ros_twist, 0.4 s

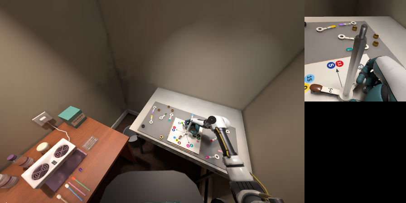R 439 -275 841, -19 38 -91, 91 41 -2, 18, tips 17 24 106, 17 70 107, 6 43 74, -10 40 65, -21 39 59. Base. Camera 75 -6 1516, 70 -1 -71, -2 -100 0

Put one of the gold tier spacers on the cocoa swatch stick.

twist: {linear: {x: 0.126, y: -0.029, z: 0.050}, angular: {x: -0.06, y: 0.09, z: -0.62}}
gripper: {position: 0.017}
thumb: {thumb_x: 0.000, thumb_y: -0.003, thumb_z: 0.003}
index: {index_x: 0.000, index_y: 0.004, index_z: 0.003}
middle: {middle_x: 0.000, middle_y: 0.000, middle_z: 0.004}
ring: {ring_x: 0.001, ring_y: 0.000, ring_z: 0.004}
little: {little_x: 0.000, little_y: 0.000, little_z: 0.005}
cmd_vel: {linear: {x: 0.000, y: 0.000}, angular: {z: 0.000}}
